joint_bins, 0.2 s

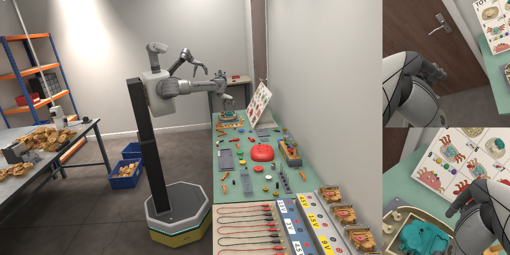R joints 83 -1 -77 55 -137 84 -82, 644 189 93, 2 3 -100, 93 -37 1, 40, tips 12 12 134, 16 89 135, 7 47 80, -11 43 71. L joints 15 74 18 133 74 -97 40, 499 454 377, 0 0 -100, -100 0 0, 104, tips 9 10 133, 25 -112 135, 7 -113 135, -11 -113 131. Torso joints 763. Base. Camera -144 -1706 807, 20 90 -38, 95 -27 -15

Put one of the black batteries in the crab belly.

129 130 128 132 130 134 133 116 127 124 128 128 133 128 128 128 128 128 128 128 128 128 128 128 128 128 128 255 128 128 128 128 128 128 128 128 128 128 128 128 128 128 128 128
